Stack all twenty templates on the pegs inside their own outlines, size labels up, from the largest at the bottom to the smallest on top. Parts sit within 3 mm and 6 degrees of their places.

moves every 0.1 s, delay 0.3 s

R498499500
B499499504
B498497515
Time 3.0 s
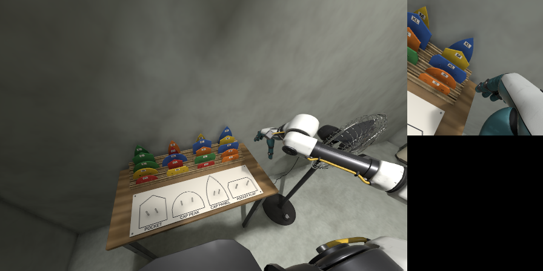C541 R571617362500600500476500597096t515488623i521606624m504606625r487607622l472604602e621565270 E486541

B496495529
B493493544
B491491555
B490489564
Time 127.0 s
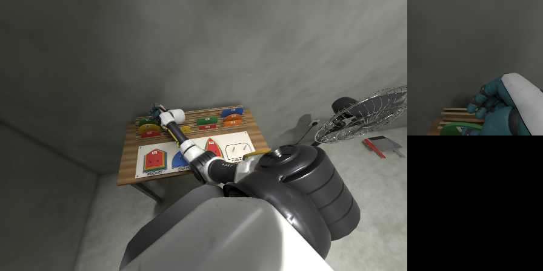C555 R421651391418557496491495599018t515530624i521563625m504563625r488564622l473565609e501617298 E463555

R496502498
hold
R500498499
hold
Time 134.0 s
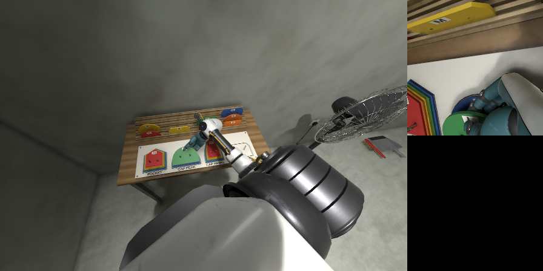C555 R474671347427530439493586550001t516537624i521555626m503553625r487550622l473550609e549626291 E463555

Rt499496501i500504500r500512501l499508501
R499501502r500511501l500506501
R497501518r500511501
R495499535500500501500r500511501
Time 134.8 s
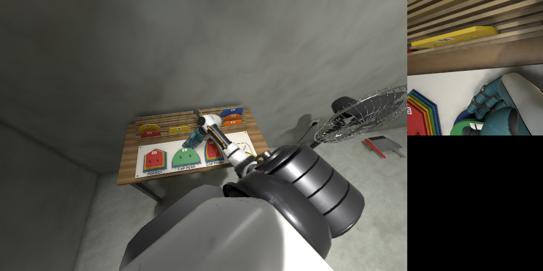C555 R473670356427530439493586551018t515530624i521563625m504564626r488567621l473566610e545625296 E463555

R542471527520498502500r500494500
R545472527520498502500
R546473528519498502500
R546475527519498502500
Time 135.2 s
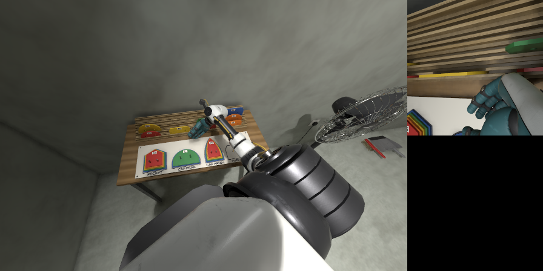C555 R483663369427540444491575566018t515530624i521563625m504564626r487566622l473566610e551620303 E463555

R547476528519499501500
R547478528519499501500
R546479530519499501500
R546481531519499501500
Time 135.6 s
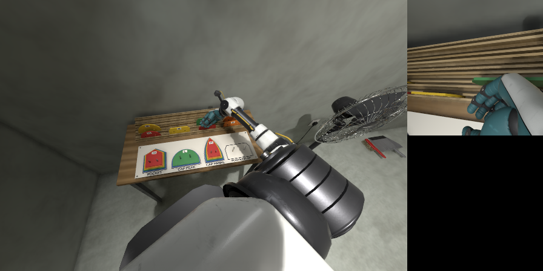C555 R504652382428553456487551585018t515530624i521563625m504564626r488564622l473566610e575606307 E463555

R546483532519500500500
R546486532520501500500
R546489531520502499500
R546493529519502498500
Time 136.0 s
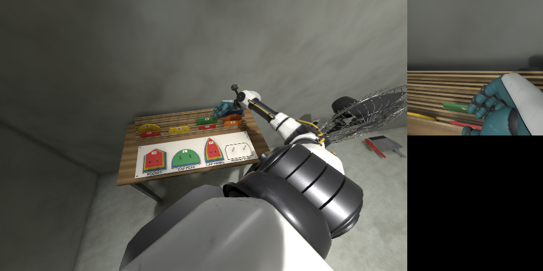C555 R520646394428561469485530594018t515530624i521563625m504564626r488564622l473566610e584595310 E463555

R541499524517503498500
R535506519515504498500
R520516510509503498500
R506523504504502499500
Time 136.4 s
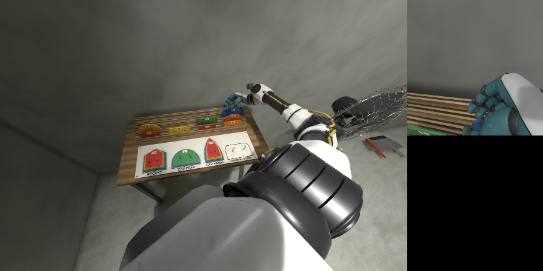C555 R541643409428569490488501599018t515530624i521563625m504564626r488564622l473566610e589585313 E463555

R497524499
R495521498
R496516498
R496512498
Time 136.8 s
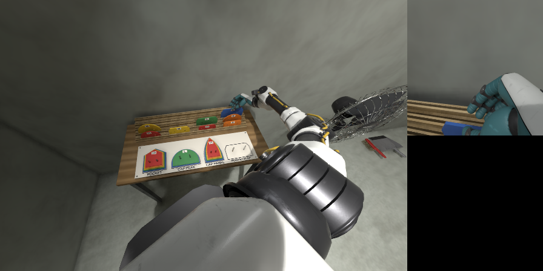C555 R546652412429570498491493599018t515530624i521563625m504564626r488564622l473566610e584591314 E463555

R497507498
hold
hold
hold
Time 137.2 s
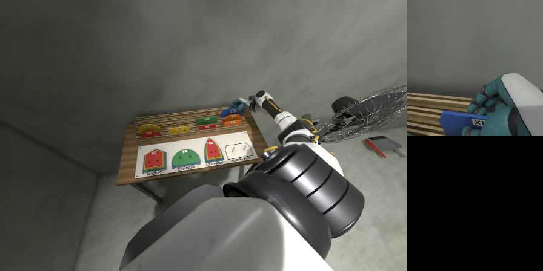C555 R545657412429570498491493599018t515530624i521563625m504564626r488564622l473566610e580594314 E463555

hold
hold
hold
R499497498
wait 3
Rt500505500i500495500m500494500r500494500l500494500
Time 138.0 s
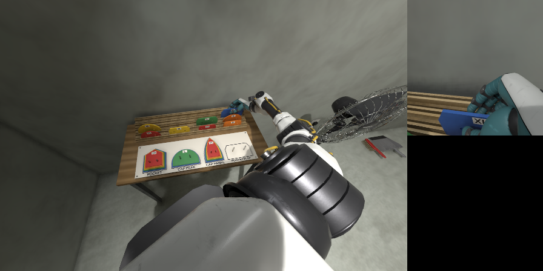C555 R545658412429570498491493599018t515530624i521563625m504564626r488564622l473566610e579595314 E463555

hold
Rt500505500i500494500m500494500r500494500l500494500
Rt500505500i500494500m500494500r500494500l500494500
Rt500505500i500494500m500494500r500494500l500494500
Rt500505500i500494500m500494500r500494500l500494500
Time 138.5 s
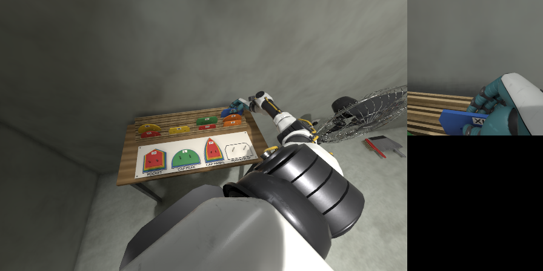C555 R545658412429570498491493599009t515534624i521559626m504558626r488558622l472560610e580595314 E463555

Rt501508497i500496498m501497498r500498499l500494499
Rt503525489i499488494m501494496r500495498l501498499
Rt506539478i498482490m501491494r501493497l501497499
R499498498500500500500t506542475i498480489m501489494l502496499
